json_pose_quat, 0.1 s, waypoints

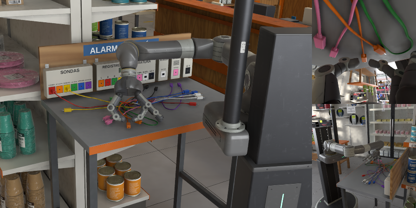R 328 414 21, -50 6 -87, -18 -98 4, 22, tips 0 -24 158, 30 124 157, 0 22 160, -30 125 157. Camera -1175 636 687, 91 -20 -36, -20 -98 4
{"arm": {"position": [0.328, 0.414, 0.021], "rotation": [0.005, -0.961, 0.093, 0.259], "gripper": 0.022, "thumb": [0.000, -0.024, 0.158], "index": [0.030, 0.124, 0.157], "middle": [0.000, 0.022, 0.160], "ring": [-0.030, 0.125, 0.157]}}

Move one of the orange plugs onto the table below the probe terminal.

{"arm": {"position": [0.328, 0.414, 0.013], "rotation": [0.006, -0.962, 0.084, 0.259], "gripper": 0.023, "ring": [-0.030, 0.127, 0.155]}}
